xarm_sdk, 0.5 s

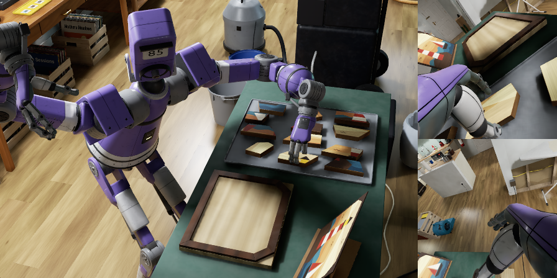R 326 -423 503, 62 53 -57, 40 -85 -35, 96, tips 15 -12 123, 21 106 124, 4 106 125, -13 107 122. L 469 302 37, 1 -1 -100, -42 91 -2, 57, tips 15 -11 124, 24 -83 125, 6 -83 125, -10 -40 66. Base. Camera 1307 -862 1151, -60 54 -59, 70 72 -4
right.set_servo_cartesian([326.1, -422.6, 503.0, -148.6, -47.8, 1.0])
right.set_gripper_position(850)
right.move_thumb(14.9, -12.0, 123.1)
right.move_index(21.1, 105.6, 124.2)
right.move_middle(3.9, 106.3, 125.3)
right.move_ring(-12.6, 106.7, 121.6)
left.set_servo_cartesian([469.1, 301.6, 36.8, -179.0, 0.1, -155.4])
left.set_gripper_position(507)
left.move_thumb(15.4, -10.7, 124.4)
left.move_index(23.8, -83.0, 125.4)
left.move_middle(5.8, -82.8, 125.4)
left.move_ring(-9.8, -39.9, 65.7)
base.move(0.0, 0.0, 0.0)

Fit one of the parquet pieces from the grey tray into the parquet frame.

right.set_servo_cartesian([326.2, -422.7, 502.9, -148.6, -47.8, 1.0])
left.set_servo_cartesian([469.7, 301.3, 28.0, -179.0, 0.2, -155.4])
left.set_gripper_position(312)
left.move_thumb(16.2, -29.3, 122.5)
left.move_index(22.9, -72.3, 124.4)
left.move_middle(6.0, -72.4, 123.5)
left.move_ring(-9.8, -39.9, 62.7)
base.move(-0.1, 0.2, 0.0)
